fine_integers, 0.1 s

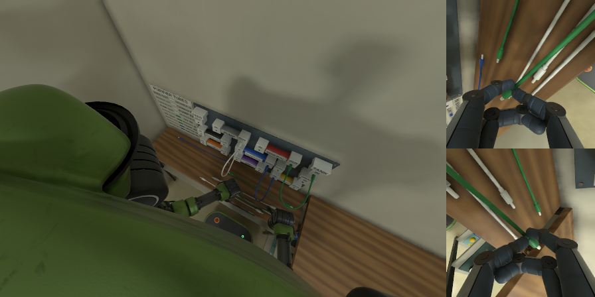R 322 -229 837, 46 -36 -81, 71 -39 58, 0, tips 0 4 138, 12 17 146, -12 -21 98. L 326 145 829, 44 35 -83, -76 -34 -55, 0, tips 0 -5 139, 12 -18 146, -12 20 98. Base. Camera 89 32 1795, 43 24 -87, 49 -87 0
32201,-22877,83683,22096,12616,3093,0,0,418,13843,1152,1704,14642,-1151,-2053,9801,32622,14466,82875,-21829,13434,-2641,0,0,-525,13891,1151,-1774,14603,-1152,1982,9843,0,0,0

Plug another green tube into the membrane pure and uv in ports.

31515,-21916,86055,21648,14253,4766,0,0,1694,13027,1151,-1071,13264,-1151,-2180,9763,30298,14188,82864,-21060,15120,-4615,0,0,-2200,12741,1152,957,13273,-1151,2165,9770,8,-4,1
